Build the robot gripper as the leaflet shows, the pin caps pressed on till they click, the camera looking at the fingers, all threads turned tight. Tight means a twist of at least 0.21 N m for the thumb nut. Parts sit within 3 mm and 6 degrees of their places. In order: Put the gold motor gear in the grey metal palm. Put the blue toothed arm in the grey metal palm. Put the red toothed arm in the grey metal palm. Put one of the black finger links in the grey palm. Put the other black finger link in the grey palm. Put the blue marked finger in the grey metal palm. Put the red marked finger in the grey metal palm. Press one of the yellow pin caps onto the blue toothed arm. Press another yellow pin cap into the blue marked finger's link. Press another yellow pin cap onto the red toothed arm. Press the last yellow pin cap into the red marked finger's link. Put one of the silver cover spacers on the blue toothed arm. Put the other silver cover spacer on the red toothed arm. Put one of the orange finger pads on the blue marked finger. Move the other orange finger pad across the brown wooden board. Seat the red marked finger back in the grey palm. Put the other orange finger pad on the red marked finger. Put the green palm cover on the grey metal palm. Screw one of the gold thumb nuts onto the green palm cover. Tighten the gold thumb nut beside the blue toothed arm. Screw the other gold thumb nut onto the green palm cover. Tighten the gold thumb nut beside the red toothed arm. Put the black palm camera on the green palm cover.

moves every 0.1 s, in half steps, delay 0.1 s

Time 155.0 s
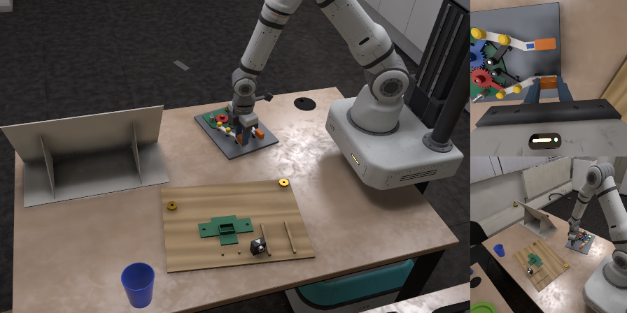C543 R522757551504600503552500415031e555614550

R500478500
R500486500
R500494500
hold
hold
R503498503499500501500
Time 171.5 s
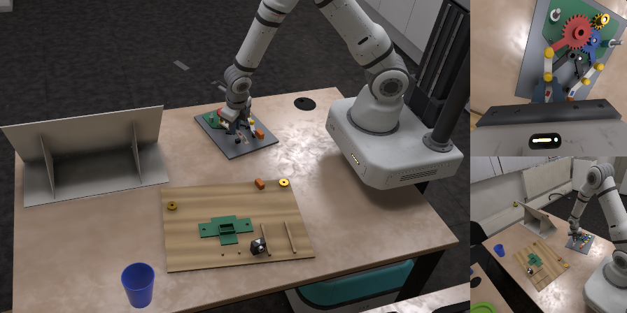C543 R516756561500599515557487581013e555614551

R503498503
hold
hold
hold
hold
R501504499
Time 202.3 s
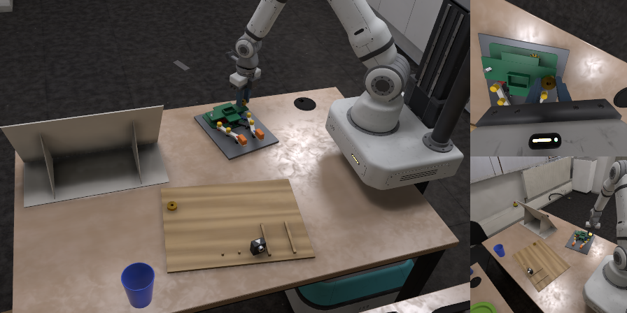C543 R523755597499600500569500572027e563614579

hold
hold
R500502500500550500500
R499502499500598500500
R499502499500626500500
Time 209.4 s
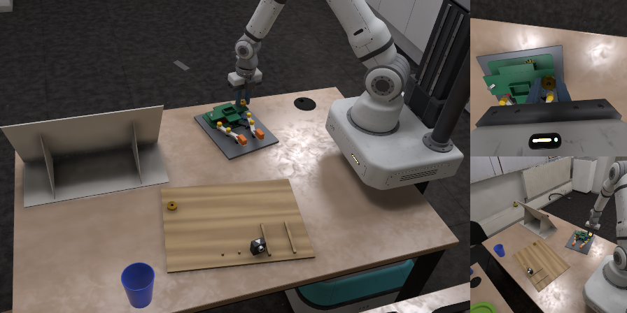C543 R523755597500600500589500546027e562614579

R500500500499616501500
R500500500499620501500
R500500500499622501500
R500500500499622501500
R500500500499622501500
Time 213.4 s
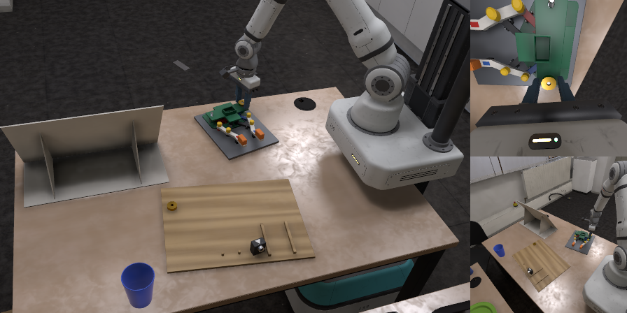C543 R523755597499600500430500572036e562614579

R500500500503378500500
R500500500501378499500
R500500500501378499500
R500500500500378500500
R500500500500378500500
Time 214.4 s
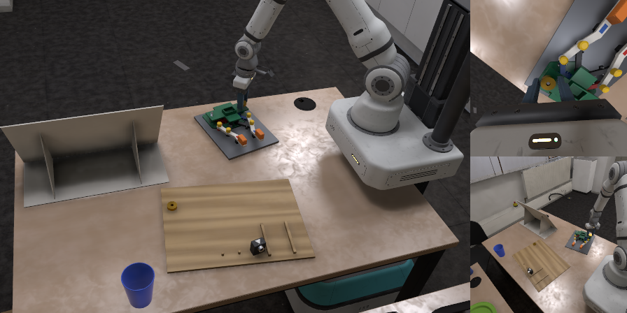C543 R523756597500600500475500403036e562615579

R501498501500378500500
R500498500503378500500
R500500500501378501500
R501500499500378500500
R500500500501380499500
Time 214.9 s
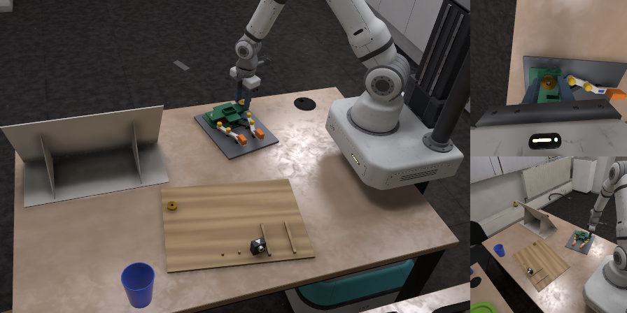C543 R523755597499600500572501431036e562614579

R500500500501378499500
R500500500500378500500
R500500500500378500500
R500500500501386501464
R500500500501426501500
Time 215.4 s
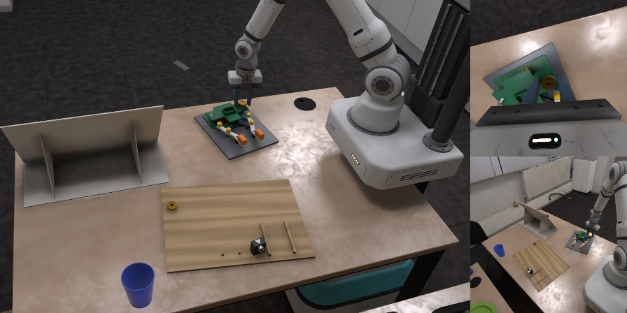C543 R523756598500600500596500529036e562615579

R500498500500470500500
hold
R500498500500508500500
R500498500500548500500
R500500500500590500500
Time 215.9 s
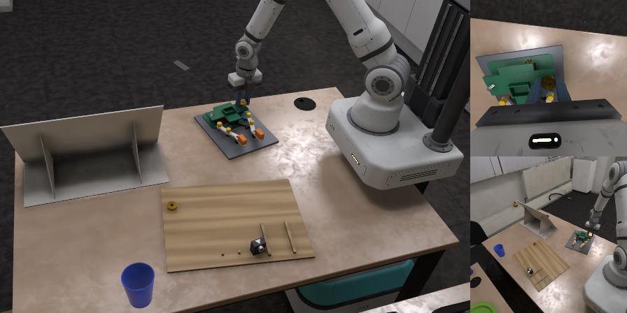C543 R523756597499600500589500546027e562615579

R500500500500616500500
R500500500499622501500
R500500500499622501500
R500500500499622501500
R501500501499622501500
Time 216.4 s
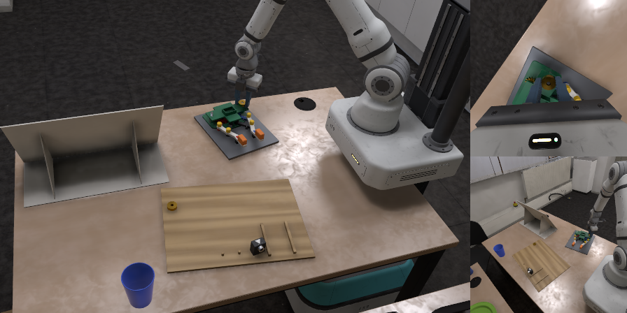C543 R523756597499600501587501450027e562615579

R501500501499622501500
R501500501499622501500
R501500499499622501500
R501500499499622501500
R501500499499622501500
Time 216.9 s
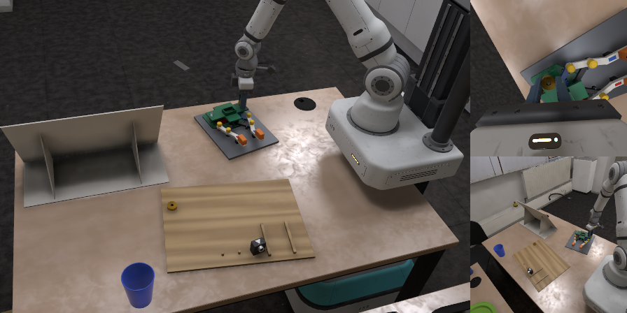C543 R523756598499600501499501400027e562615579

R501500499499622501500
R501500499499622501500
R501500499499622501500
R501500499499622501500
R500500497497622503500
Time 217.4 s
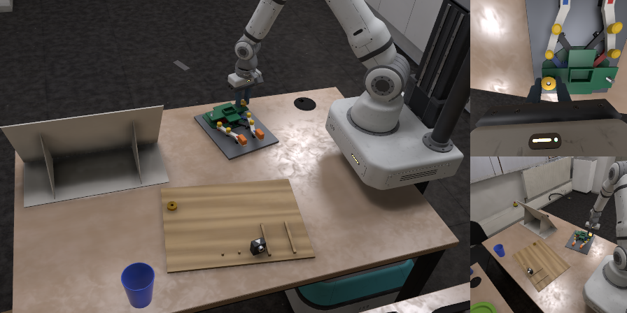C543 R523756598500600501412501452027e561615579

R500500497497622503500
R500500497499622501500
R500500497499622501500
R500500497499622501500
R500500497500622503500
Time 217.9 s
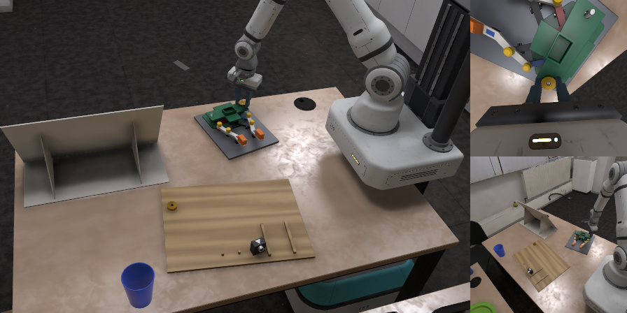C543 R523756598500600501415500553027e561615579

R499500499500622503500
R499500499500622503500
R499500499500622503500
R499500499500614503500
R499500499499576501500
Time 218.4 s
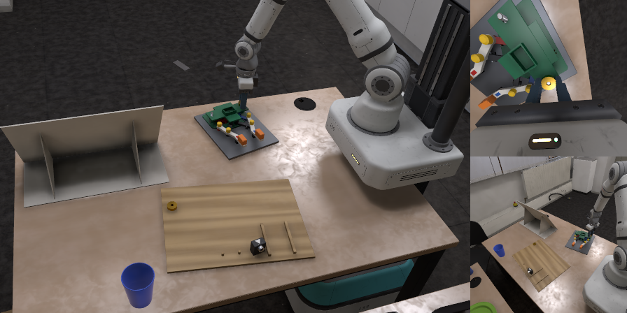C543 R523756598500600500504500600027e561615579

hold
hold
hold
R499500499500500500510
R499500499500500500509
hold
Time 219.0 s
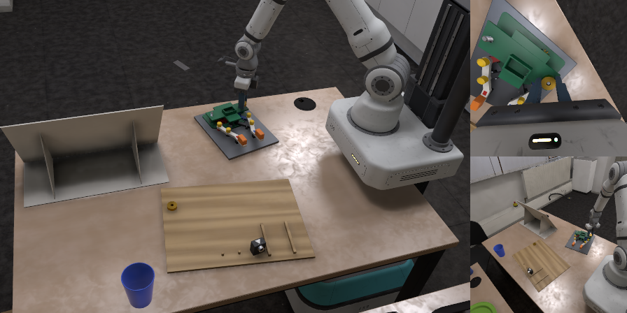C543 R523756598500600501527500596027e561615579

R500500500
R501498501499474501500
R500498500500430500500
R500498500501394501500
R500500500501380501500
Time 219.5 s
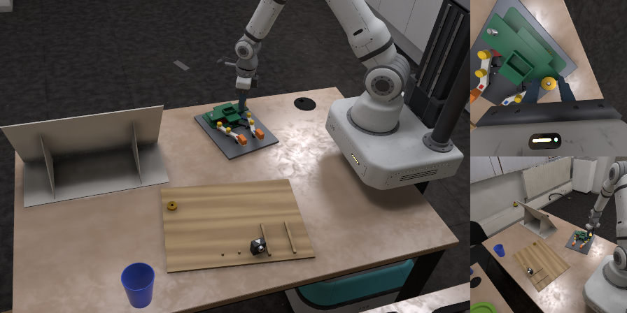C543 R523756597500600500507500600036e562615579

R500500500500378500500
R500500500501378499500
R500500500501378499500
R500500500500378500500
R500500500500378500500
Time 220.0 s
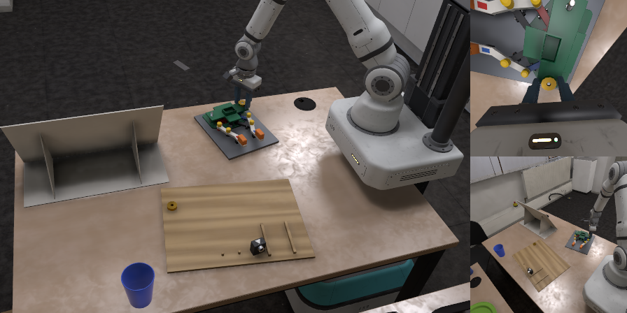C543 R523756597499600501417499555036e561615579

R500500500500378500500
R500500500501378499500
R500498500501378499500
R500500500500378500500
R500500500500378500500
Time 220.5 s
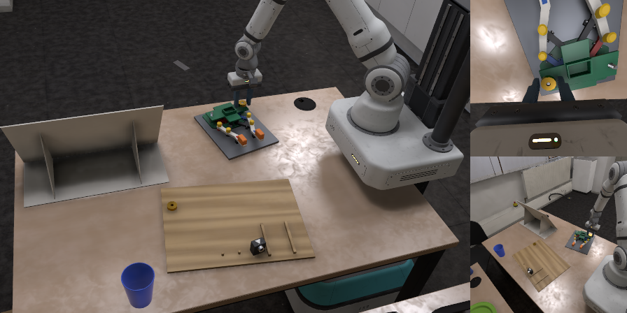C543 R523756597500600501411500454036e561615579

R501500501500380500500
R500498500500378500500
R500498500500378500500
R500500500503378500500
R500500500503378500500
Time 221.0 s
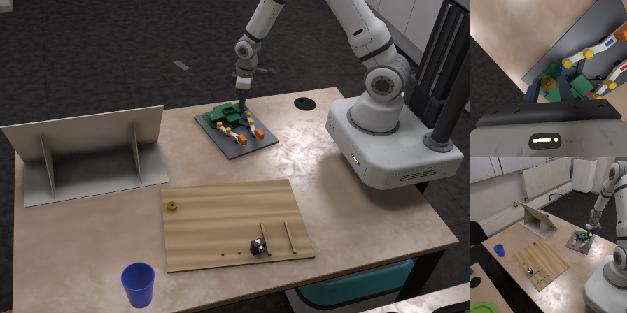C543 R523756597499600500496500400036e562615579

R500500500500378500500
R500500500500378500500
R501500501500378500500
R501500499503378500500
R500498500503378500500
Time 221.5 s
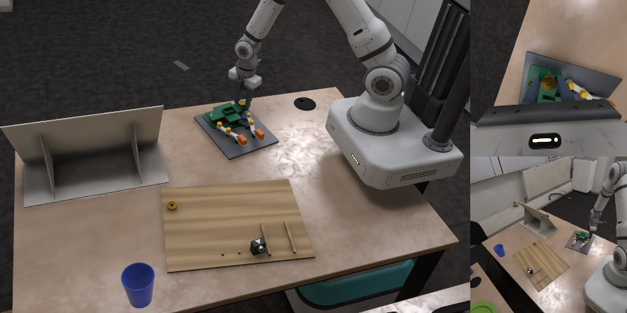C543 R523756597499600500585500447036e562615579

R500500500500378500500
R500500500500380500500
R500500500500404500464
R500498500500448500500
hold
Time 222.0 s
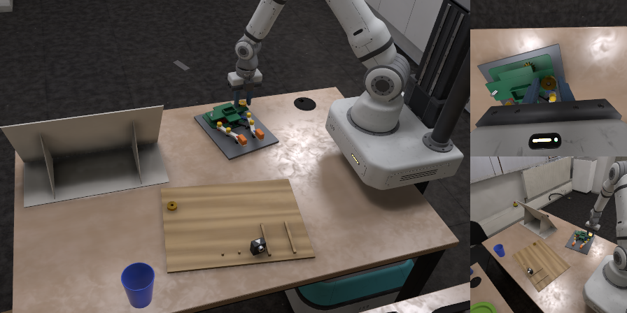C543 R523756597499600500590501543036e562615579

R500500500
hold
hold
R500500500500526500500
R500500500500570500500
R500502500500606500500
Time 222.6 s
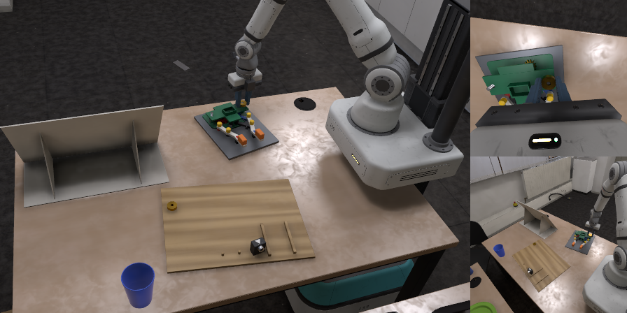C543 R523756597500600500589500545027e562615579

R500502500500620500500
R500502500500622500500
R500502500500622500500
R500502500499622501500
R500502500499622501500
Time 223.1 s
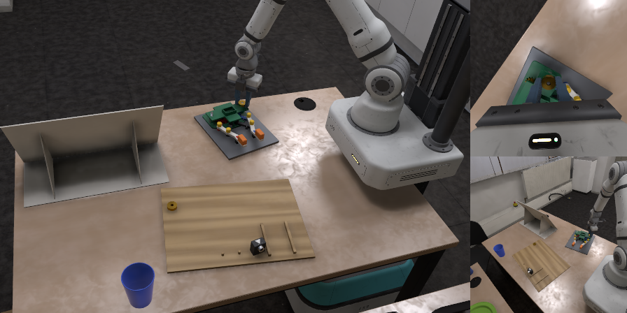C543 R523756597500600500587501450027e561615579

R500502500499622501500
R501502499499622501500
R501502499499622501500
R501502499499622501500
R501502499499622501500
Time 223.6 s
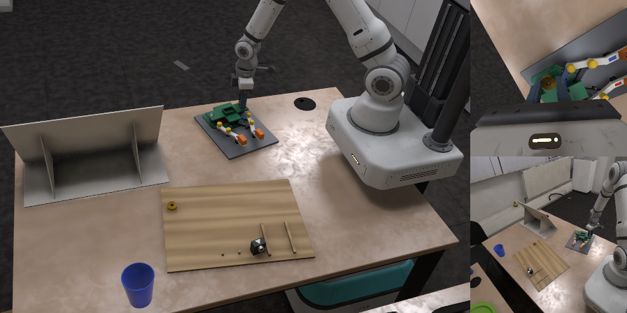C543 R523756598499600501499501400027e561615579

R501502499499622501500
R501502499499622501500
R501502499499622501500
R501502499499622501500
R500502497497622503500
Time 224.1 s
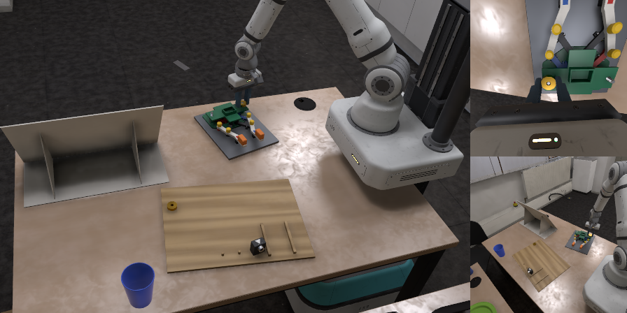C543 R523756598500600501412500452027e561615579

R500502497497622503500
R500502497499622501500
R500502497499622501500
R500502497499622501500
R499502499499622501500
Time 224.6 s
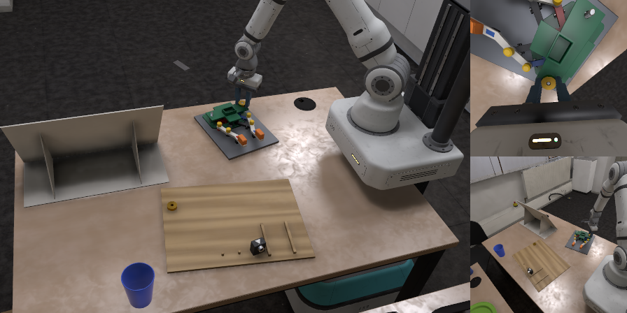C543 R523756598500600501415500553027e561615579

R499502499500622503500
R499502499500622503500
R499502499500622503500
R499502499499596501500
R499500499499552501500
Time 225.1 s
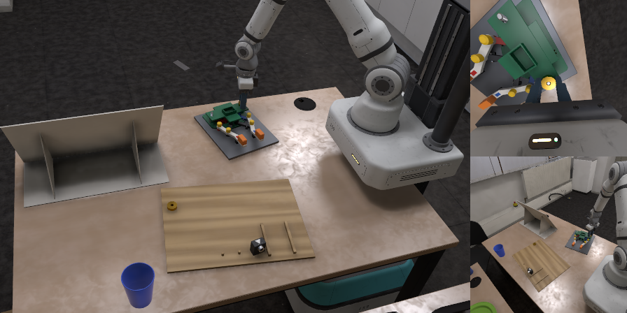C543 R523756598500600500504500600027e561615579

hold
hold
hold
R499500499499500501510
R499500499499500501509
hold
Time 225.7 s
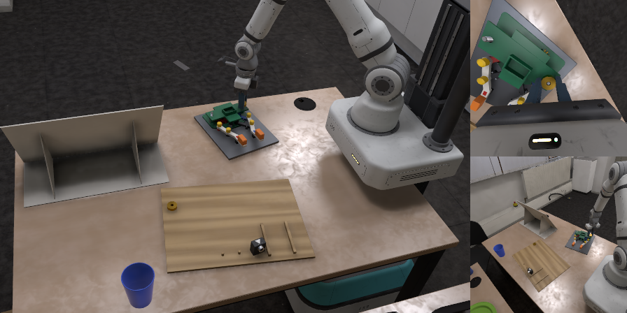C543 R523756598500600500527500596027e561615579

R500500500
R501500501500474500500
R500500500501428501500
R500500500501390501500
R500500500501376499500
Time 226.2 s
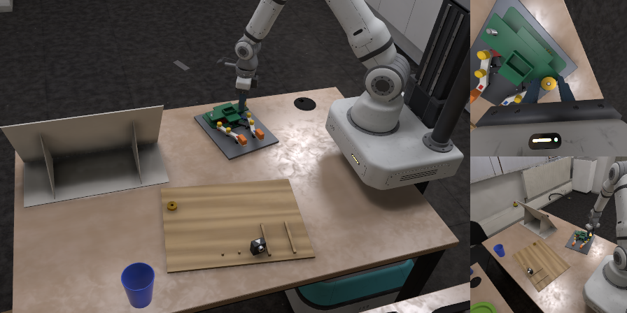C543 R523756597499600500506500600036e561615579

R500500500501374499500
R500500500500374500500
R500498500500374500500
R501498501500374500500
R500500500500374500500
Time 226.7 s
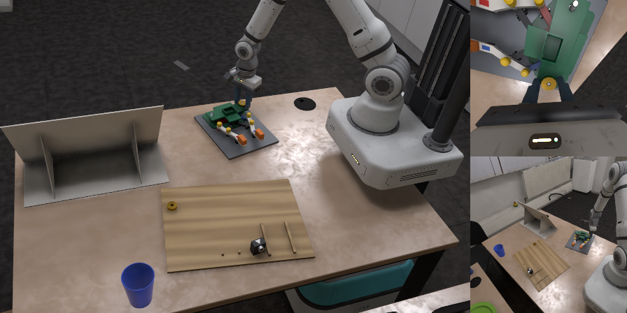C543 R523756597499600500415499552036e561615579

R500500500500374500500
R500500500501374499500
R500500500503374500500
R500500500500374500500
R500500500500374500500
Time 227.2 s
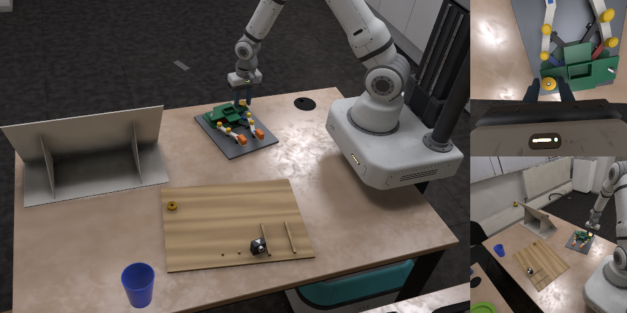C543 R523756597499600501414500448036e561615579

R500500500500374500500
R501500499501374499500
R500500500501376499500
R500500500501374501500
R500500500500400500464
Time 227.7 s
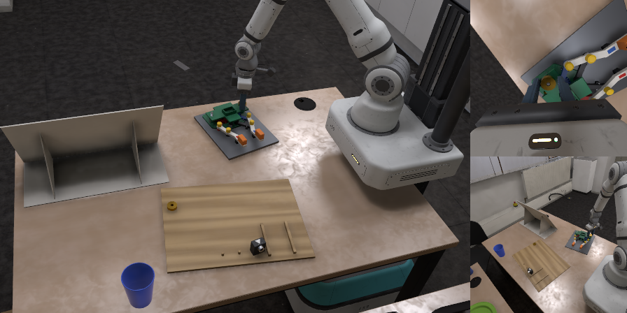C543 R523756597500600500506500400036e561615579

R500498500500446500500
hold
R500500500
hold
hold
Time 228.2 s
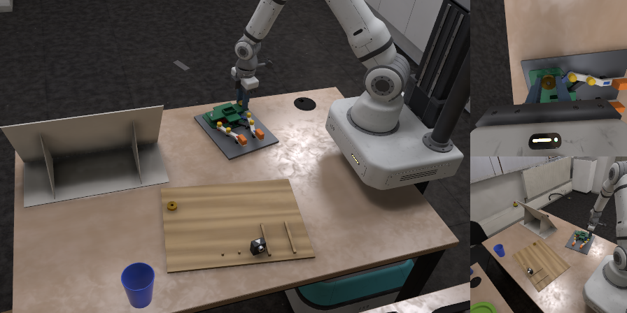C543 R523756597499600500550500413027e561615579

R503500500500526500500
R503500500500570500500
R503500500500606500500
R503500500500620500500
R501500499500622500500
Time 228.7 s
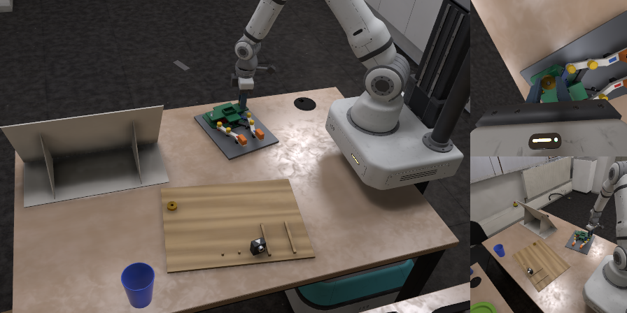C543 R523756598499600500502500400027e561615579

R501500499499622501500
R501500499499620501500
R501500499499620501500
R501500499499622501500
R500500497499622501500
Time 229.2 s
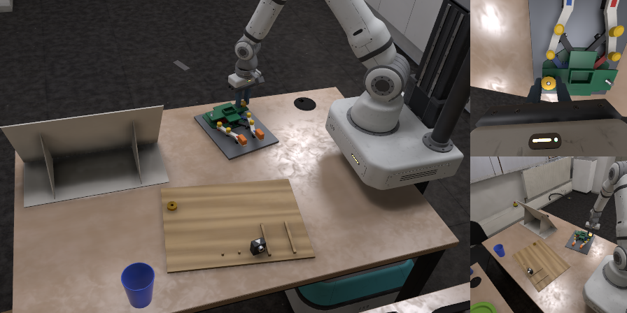C543 R523756598500600501415500448027e561615579

R500500497499622501500
R500500497499622501500
R500500497499622501500
R500500497497622503500
R500500497498622504500
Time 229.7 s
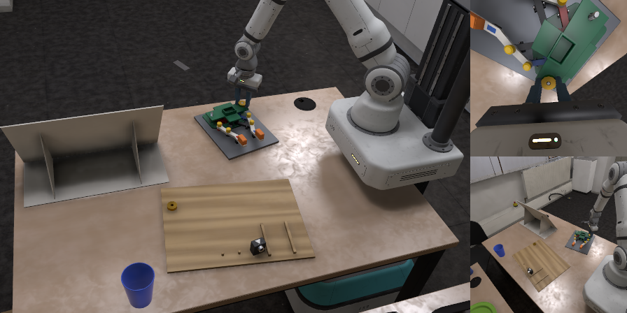C543 R523756598500600501412500548027e561615579

R499500499500622503500
R499500499500598500500
R499500499500554500500
hold
hold
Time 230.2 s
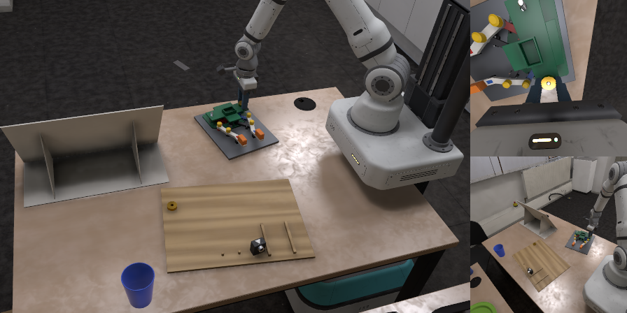C543 R523756598500600500467500594027e561615579

hold
R499500499499504501510
R499500499499504501509
hold
hold
hold
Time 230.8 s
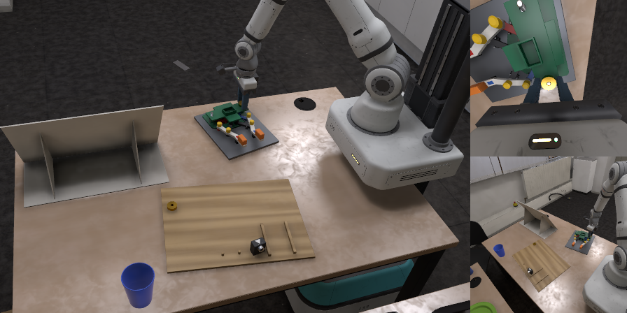C543 R523756597500600500468500595036e561615579

hold
R500490500500500500507
R499472499
R493462480501492501500
R479464449501482501500
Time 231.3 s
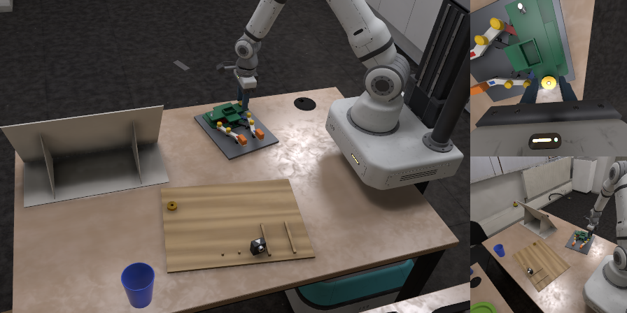C543 R523754597499600500469500595043e563614579

R466478423500466500500
R458490409499452499500
R456498403499436499500
R456500400500422500500
R456500400500412500500
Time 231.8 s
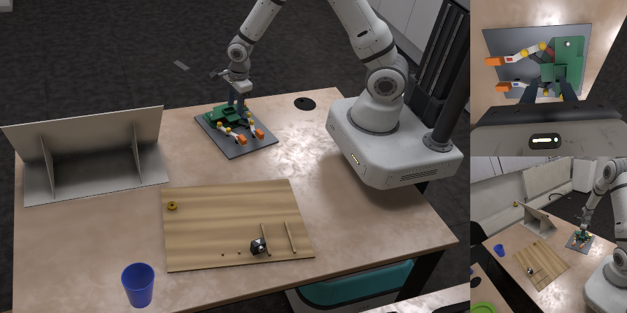C543 R515749579499600500440500580043e561611567

R457500401500408500500
R454500401499408501500
R454498401499408501500
R456498400500408500500
R456500400500408500500
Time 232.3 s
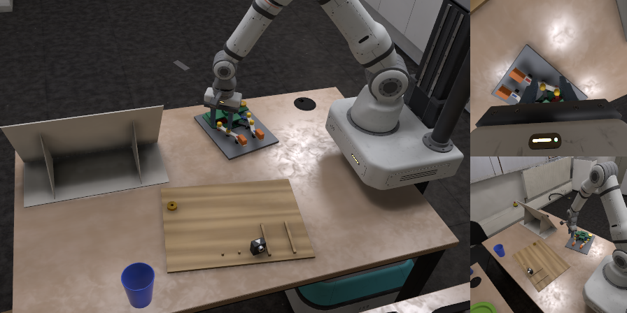C543 R503749554499600500401499513043e556613552

R456500400499408499500
R457500401499408499500
R457500401499408501500
R456500400499408501500
R454500401499408501500
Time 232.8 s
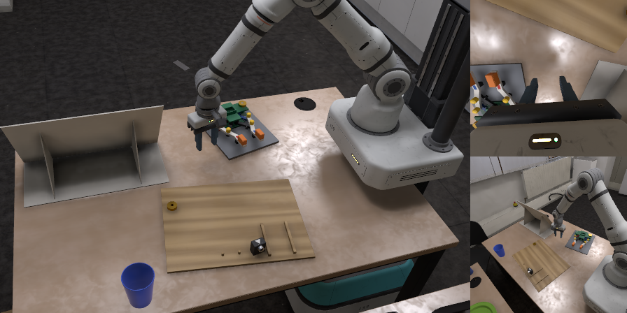C543 R493749529500600500422500438043e551619538

R454500401500408500500
R456500400500408500500
R456500400500408500500
R457502401500410500500
R456502403499412501500
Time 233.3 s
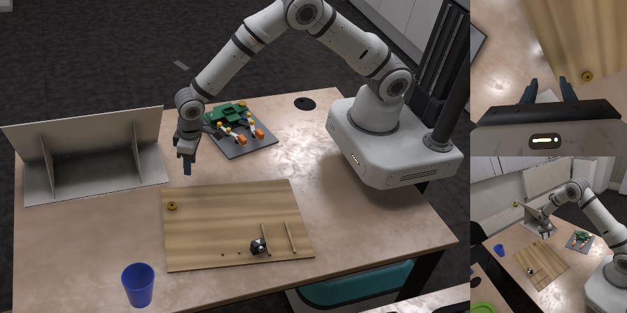C543 R481749504500600500491500400043e546628525

R458516409499420501500
R463538420499434501500
R475554442500452500500
R488554468500470500500
R496538490499484501500
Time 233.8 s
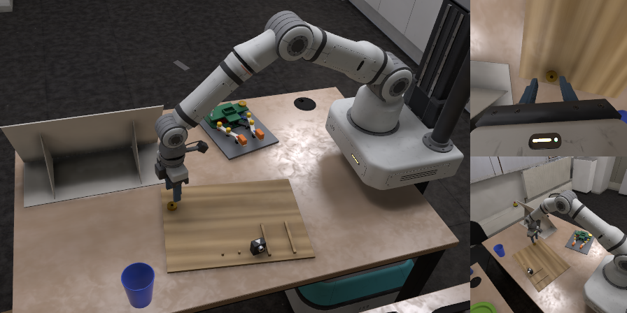C543 R472755482500600500551500414043e541643513

R500518500499492501500
hold
hold
R500508500
R500516500500502500500
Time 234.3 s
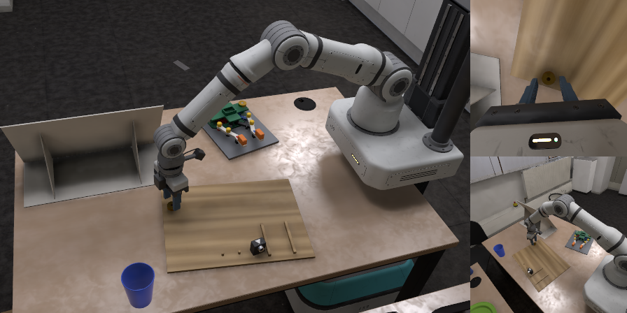C543 R471760481500600500558500419043e540647512

R500522500
R500518500
R500514500
R500510500
hold
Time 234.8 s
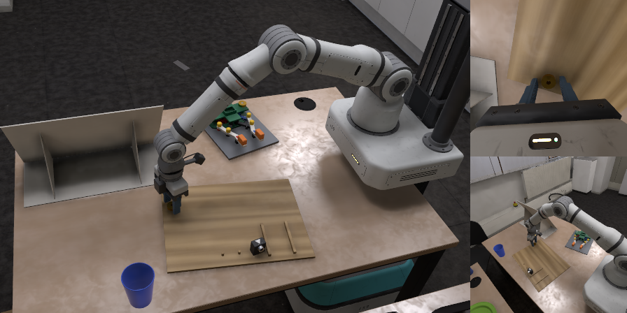C543 R471764481500600500558500418043e538649511

hold
R500500500500500500460
R500500500500500500460
R500500500500500500460
R501498501500500500465
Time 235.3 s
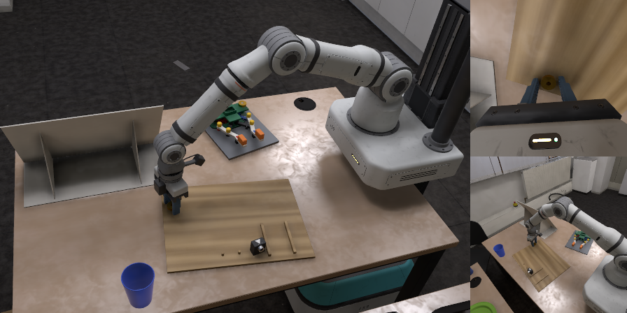C543 R471765481500600500558500418035e538650511

hold
hold
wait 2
R500482500
R501460501500498500500
R507432510500490500500
